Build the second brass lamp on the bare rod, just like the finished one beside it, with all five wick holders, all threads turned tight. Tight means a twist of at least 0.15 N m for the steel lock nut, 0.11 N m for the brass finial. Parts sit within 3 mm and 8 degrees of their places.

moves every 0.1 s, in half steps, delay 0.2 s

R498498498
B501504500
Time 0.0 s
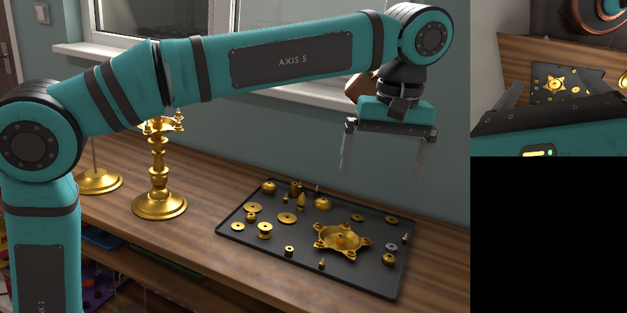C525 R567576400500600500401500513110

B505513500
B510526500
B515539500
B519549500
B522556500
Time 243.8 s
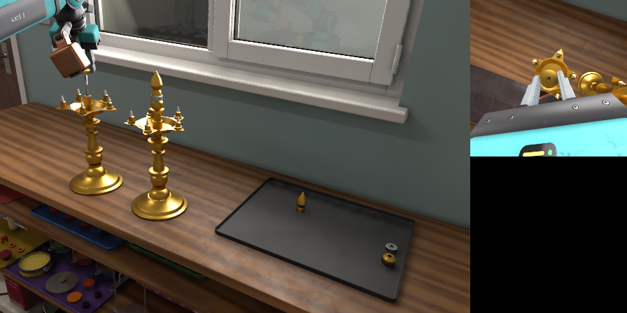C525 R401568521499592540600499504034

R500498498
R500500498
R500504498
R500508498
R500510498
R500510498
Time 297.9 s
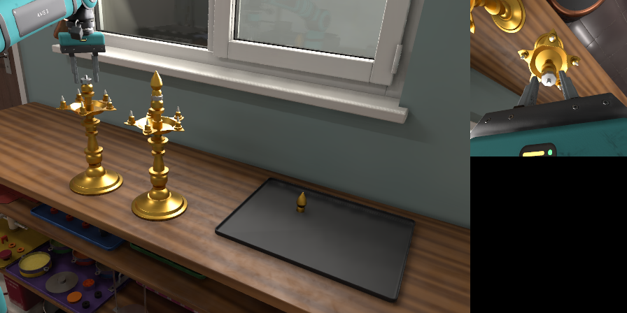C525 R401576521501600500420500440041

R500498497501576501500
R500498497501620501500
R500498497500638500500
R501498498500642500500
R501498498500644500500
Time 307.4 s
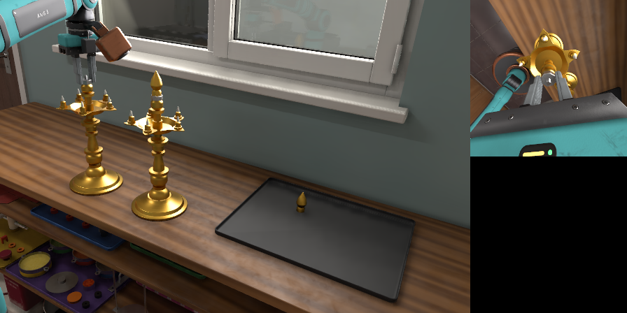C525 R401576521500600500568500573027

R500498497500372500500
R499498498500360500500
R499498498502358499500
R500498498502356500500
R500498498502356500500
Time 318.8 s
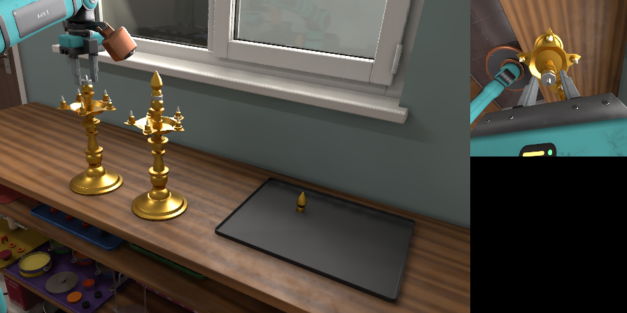C525 R401576521500600500555500583043

R501470497
R508452497
R522442500500502500500
R552450502501506502500
R588468506503512505500
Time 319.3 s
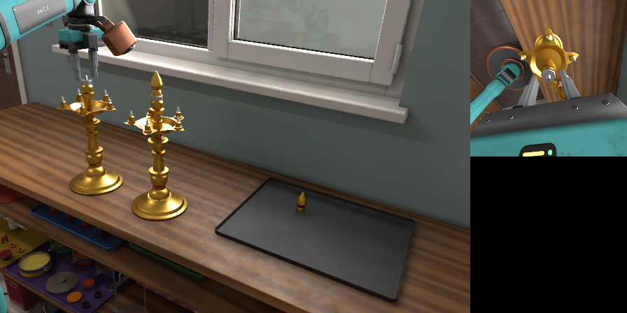C525 R402569521500600500556500583043

R619488508505516507500
R636504508505518507500
R640514509505520506500
R642522506505520503500
R640526502507522505500
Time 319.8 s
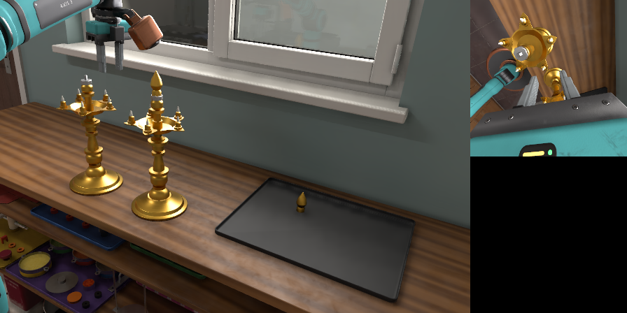C525 R424568523495600503564501577043

R640532500507522504500
R640536495507522504500
R638540491507522504500
R635544486507524504503
R633548483508524503500
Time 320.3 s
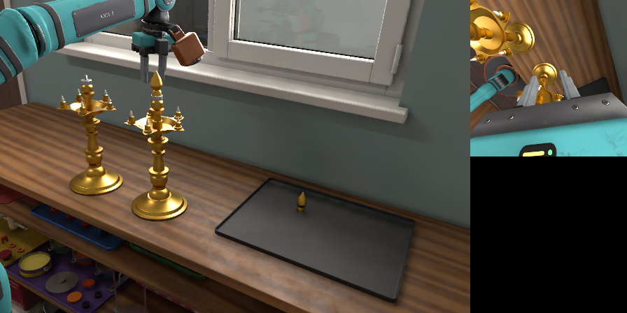C525 R455575523492599509576500566044

R630552481508524506500
R631556476508524506500
R629558473509526505500
R627560469508526502500
R623560467508524502500
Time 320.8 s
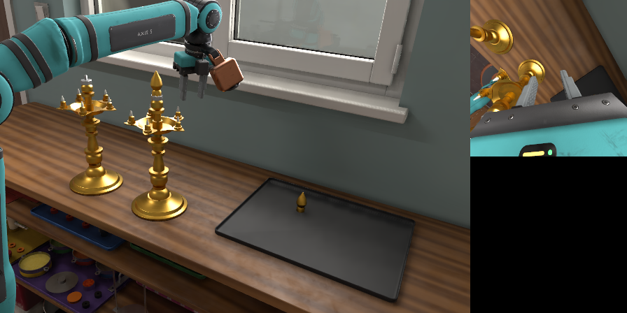C525 R480585519489598516585501553046

R621562464510524502500
R619564459509524504500
R619566457509524503500
R618566456510524503500
R619566456510524502500
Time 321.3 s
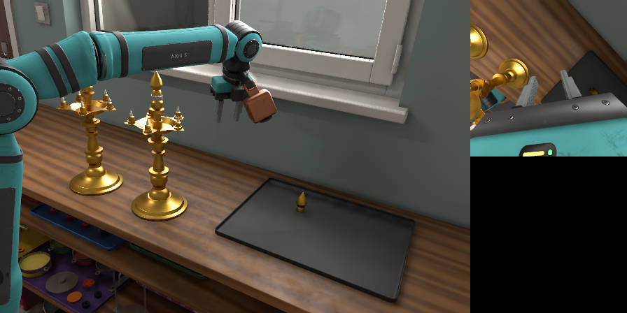C525 R505599512490597524593501538046

R618566456510524500500
R619566455510522500500
R619568455510522501500
R618568456510524501500
R617568456510524501500
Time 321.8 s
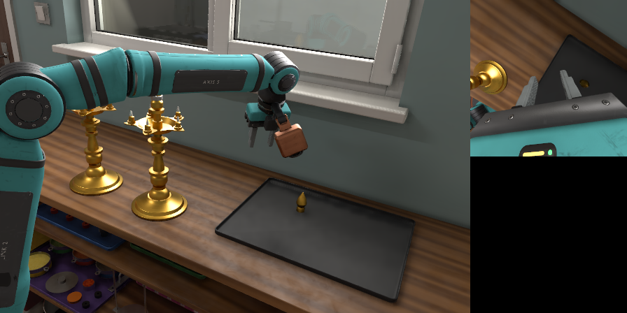C525 R530613504492594532597500523046

R615570457510524500500
R607570459508522500500
R592570466508518499500
R566566475504512500500
R536556483
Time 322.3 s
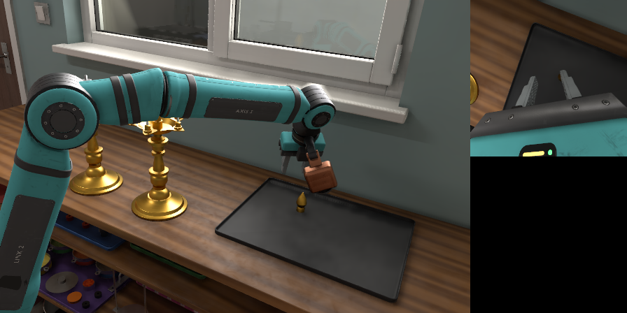C525 R553628496497592539600501507046

R513542492502504498500
R501522496
R498508498
hold
hold
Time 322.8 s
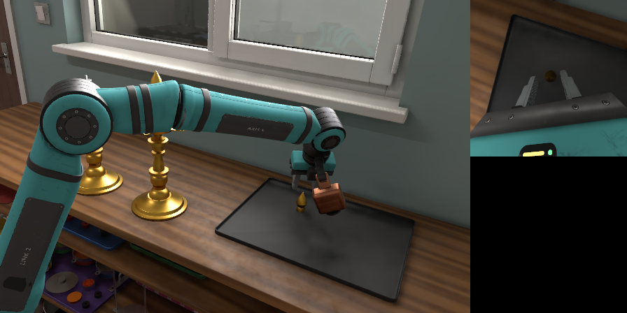C525 R558636494499591541600500504046

hold
hold
hold
R496496499
R496494499
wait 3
R498512498
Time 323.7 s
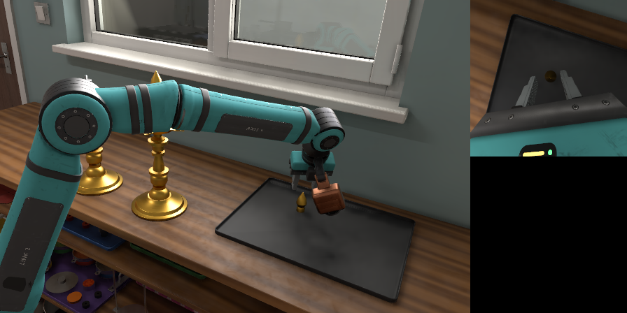C525 R557636494499591541600500504046

R498528498
R498550498
R498560498
R498560498
R498550498
R498532498
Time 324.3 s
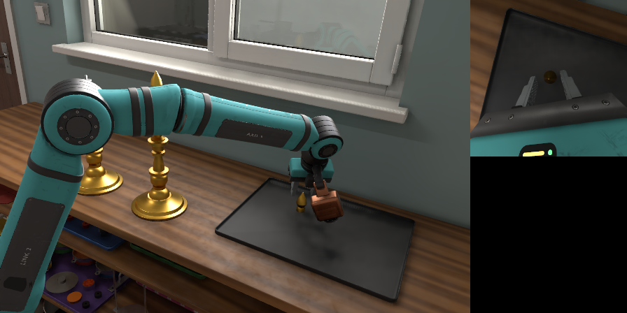C525 R557644494499591541600500504046

hold
hold
R498498498498500500460
R498498498498500500460
R498498498500500500465
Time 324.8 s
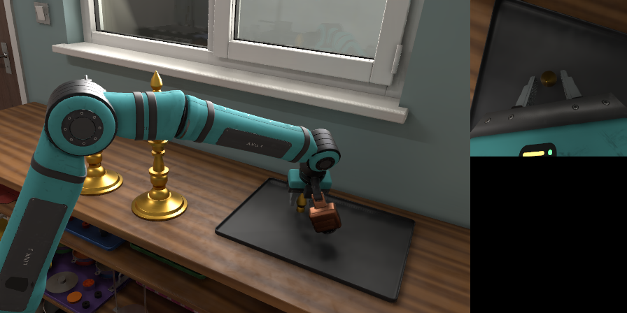C525 R557650494499591541600500504045

hold
hold
hold
R498480498
R496460501
